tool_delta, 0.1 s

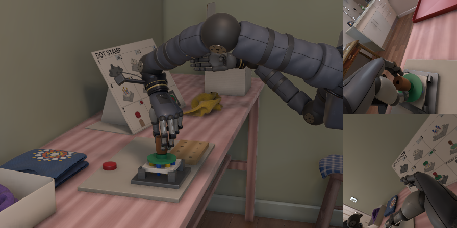R 130 302 1879, -53 -6 -85, -85 3 53, 96, tips 15 -12 123, 21 106 124, 4 106 125, -13 107 122, -28 104 102. L -28 447 1340, 0 100 0, -43 0 90, 39, tips 15 -20 124, 24 -74 125, 6 -73 125, -10 -40 66, -22 -39 59. Base. Camera 562, 0 26 96, 100 0 0

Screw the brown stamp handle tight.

R500500500 L500500500500500500491t500495500i500504500m500505500r500500499l500500500 B500500500
